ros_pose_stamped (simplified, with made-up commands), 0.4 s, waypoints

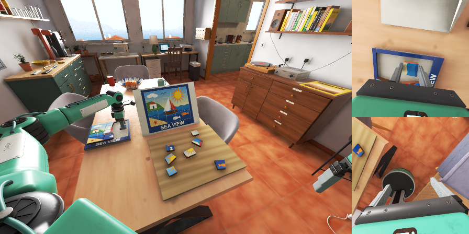R 425 -285 253, 0 0 -100, 0 -100 0, 110. L 576 618 55, 0 0 -100, -74 -67 0, 41. Base. Camera 134 37 578, 74 34 -58, 41 -91 0
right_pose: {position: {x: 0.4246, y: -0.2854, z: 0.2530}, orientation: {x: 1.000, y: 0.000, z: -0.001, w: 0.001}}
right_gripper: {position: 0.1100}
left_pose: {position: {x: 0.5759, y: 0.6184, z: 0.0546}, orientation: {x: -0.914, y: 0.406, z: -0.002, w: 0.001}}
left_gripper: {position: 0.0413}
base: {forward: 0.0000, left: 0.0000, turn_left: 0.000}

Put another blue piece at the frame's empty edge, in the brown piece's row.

right_pose: {position: {x: 0.4244, y: -0.2859, z: 0.2529}, orientation: {x: 1.000, y: 0.000, z: -0.001, w: 0.000}}
left_pose: {position: {x: 0.5771, y: 0.6158, z: 0.0552}, orientation: {x: -0.914, y: 0.406, z: -0.002, w: 0.000}}
left_gripper: {position: 0.0287}
base: {forward: 0.0000, left: 0.0000, turn_left: -0.001}
